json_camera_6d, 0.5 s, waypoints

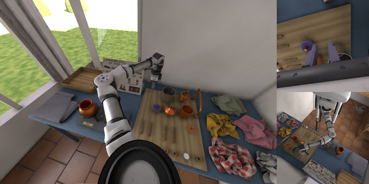R 122 -51 748, -1 70 71, 27 -68 68, 26. Base. Camera 700, 0 -68 -74
{"arm": {"position": [0.122, -0.051, 0.748], "rotation": [-0.962, -0.202, 0.182, 0.272, -0.683, 0.678], "gripper": 0.026}, "base": [0.000, 0.000, 0.000]}

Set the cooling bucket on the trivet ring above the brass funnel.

{"arm": {"position": [0.282, -0.063, 0.821], "rotation": [-0.962, -0.202, 0.183, 0.272, -0.687, 0.674], "gripper": 0.026}, "base": [0.000, 0.000, 0.000]}
